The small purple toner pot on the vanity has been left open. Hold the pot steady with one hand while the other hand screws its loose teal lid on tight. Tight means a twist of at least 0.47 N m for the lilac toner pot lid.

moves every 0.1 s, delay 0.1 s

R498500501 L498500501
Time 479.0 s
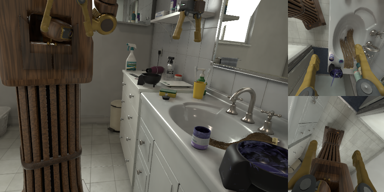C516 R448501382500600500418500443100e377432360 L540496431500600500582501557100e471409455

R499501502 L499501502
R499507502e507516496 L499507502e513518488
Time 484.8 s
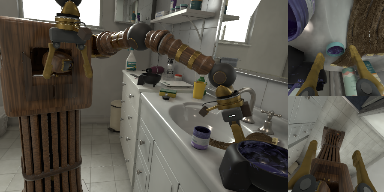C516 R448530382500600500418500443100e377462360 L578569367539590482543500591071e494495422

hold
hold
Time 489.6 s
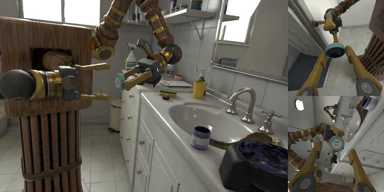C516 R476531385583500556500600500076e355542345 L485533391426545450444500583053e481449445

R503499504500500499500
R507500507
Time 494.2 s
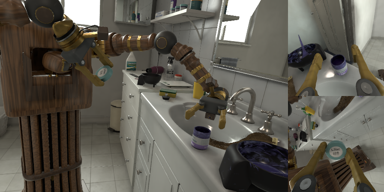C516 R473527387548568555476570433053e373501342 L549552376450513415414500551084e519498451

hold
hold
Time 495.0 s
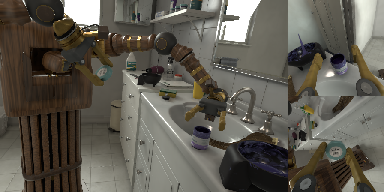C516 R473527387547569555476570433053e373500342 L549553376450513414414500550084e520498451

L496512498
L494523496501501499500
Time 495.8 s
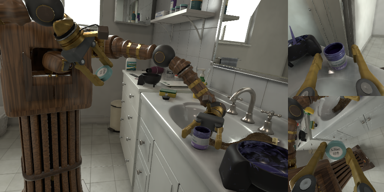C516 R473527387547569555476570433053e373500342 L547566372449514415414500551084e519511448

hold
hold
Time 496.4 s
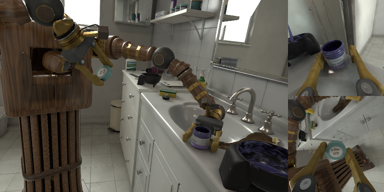C516 R473527387547569555476570433053e373500342 L547568371449514415414500551061e519513448

hold
hold
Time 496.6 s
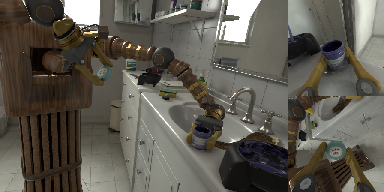C516 R473527387547569555476570433053e373500342 L547568371449514415414500551043e519513448

hold
L496498503500500499492
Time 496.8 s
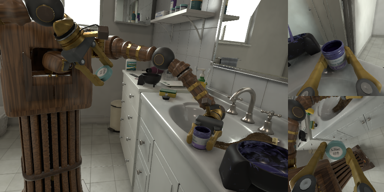C516 R473527387547569555476570433053e373500342 L547568371449514415414500552043e519513448

hold
hold
hold
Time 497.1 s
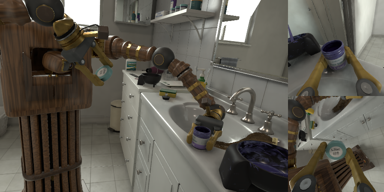C516 R473527387547569555476570433053e373500342 L547568371449514415414500552042e519513448

R500499502498499501500 L496493502
R501500503496498502500 L497487502
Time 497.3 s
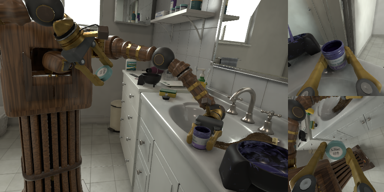C516 R473527387547569555476570433053e373500342 L547568371449514415414500552042e519513448

R502501504493497504500 L497476502e496498494
R504502505489495506500e525488512 L494467503500499500500
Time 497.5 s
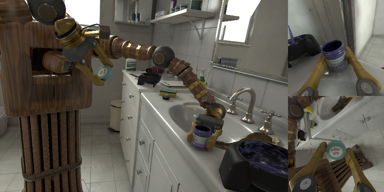C516 R474527387546571554476568431053e374499343 L547566371449514415414500552042e519512448

R505503506487494507500e529483515 L483460505500499500500
R506502506485494508500e531481517 L470457508500498500500
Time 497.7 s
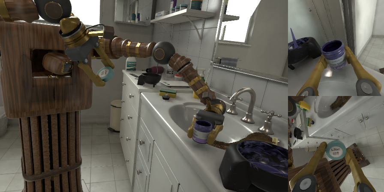C516 R474527387542575551476563427053e376498344 L547561371450514415414500551042e519508447

R505504507484493508500e533484519 L453467513500498500500
R505504506484493509500 L439479516500498500500
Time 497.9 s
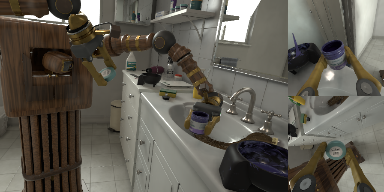C516 R476528388536581546476556421053e380493346 L542555372451514414413500550042e518497447

R506504506484493509500 L430490518501498500500
R506504506483493509500 L425495519501498500500
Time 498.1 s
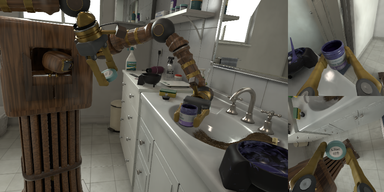C516 R477529389530586540476548416053e385490349 L533552375453514413412500548042e515487448

R506505506483492509500 L423498520500498500500e484473496
R506505506483492509500 L423498520500498500500e485478495
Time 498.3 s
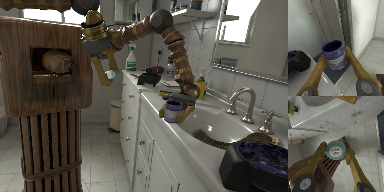C516 R478529389524591534478539411053e389487352 L522551378454514412411500546042e513479450

R506506506483492509500 L423499520500498500500e486483493
R505506505483493509500 L424499520500498500500e487487492
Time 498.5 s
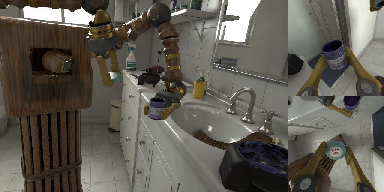C516 R479530390518595526480530407053e394485357 L510551381456514411411500545042e510473450

R504506505483493509500 L428499519500498500500e489492490
R504507504484493509500 L435499517
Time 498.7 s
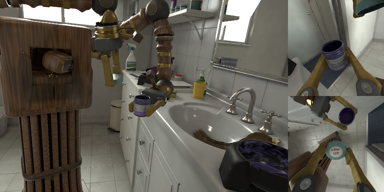C516 R480531391512598518482520404053e399483361 L498551384457514411410500543042e508470450

R504508504485493508500 L448499514
R504510504487493507500 L463500511
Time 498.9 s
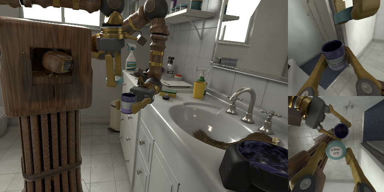C516 R481533391506599510485511402053e403481365 L488550386458514410409500542042e506468450

R503510504490495505500 L477500507
R503509504
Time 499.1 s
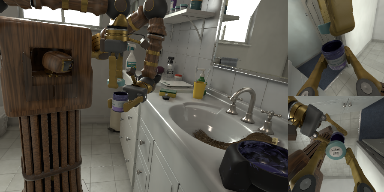C516 R482534392502600504489504401053e406480370 L483551388458514410409500542042e505467449

R501507503
R500504503
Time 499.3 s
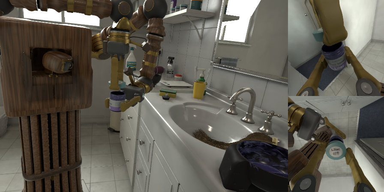C516 R482536392500600500490500400053e408481372 L481551388458514410409500542042e505467449

hold
R499500502
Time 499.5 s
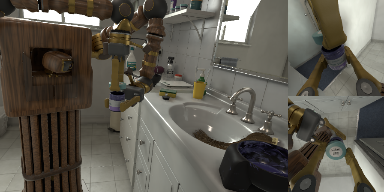C516 R483537392500600500490500400053e409481372 L481551388458514410410500543042e505467449

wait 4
R498500501
hold
L498500502
hold
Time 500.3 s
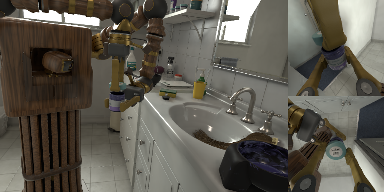C516 R483537392500600500490500400053e409481372 L481551388458514410410500543042e505467449

R498499501
L499499502
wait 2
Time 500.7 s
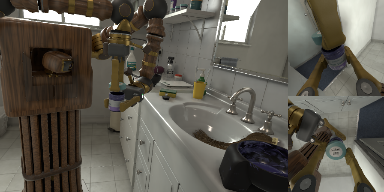C516 R483537392500600500490500400053e409481372 L481551388458514410410500543042e505467449

R498501501
R498504501
R499508501
